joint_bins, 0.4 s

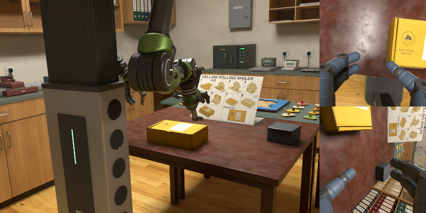R joints -13 -41 134 -4 -77 15, 346 -196 212, 83 -2 -56, 56 -2 83, 60, tips 0 -39 146, 12 38 146, -12 38 147. L joints 11 -16 122 44 -95 78, 420 198 202, 34 -2 -94, -3 -100 1, 44, tips 0 31 145, 12 -30 147, -12 -30 147. Torso joints 764. Base. Camera -783 -707 501, 82 53 -21, 53 -85 -4

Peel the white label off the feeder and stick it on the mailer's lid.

128 128 128 128 128 128 122 128 128 128 128 128 128 128 128 128 128 129 127 128 128 128 91 128 128 128 128 128 128 128 128 128 128 128 128 128
